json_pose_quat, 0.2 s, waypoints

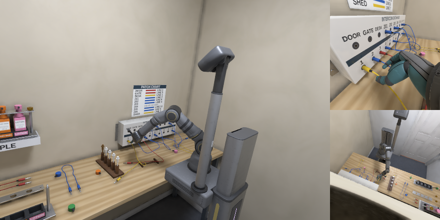R 587 138 129, 70 10 -71, 14 -99 -1, 15, tips 13 20 104, 13 59 105, 5 36 62. Base. Camera -511 926 777, 69 -68 -26, -68 -73 11
{"arm": {"position": [0.587, 0.138, 0.129], "rotation": [0.030, -0.922, -0.062, -0.380], "gripper": 0.015, "thumb": [0.013, 0.020, 0.104], "index": [0.013, 0.059, 0.105], "middle": [0.005, 0.036, 0.062]}, "base": [0.000, 0.000, 0.000]}

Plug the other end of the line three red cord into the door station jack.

{"arm": {"position": [0.516, 0.155, 0.137], "rotation": [0.146, -0.891, -0.278, -0.329]}, "base": [0.000, 0.001, 0.000]}
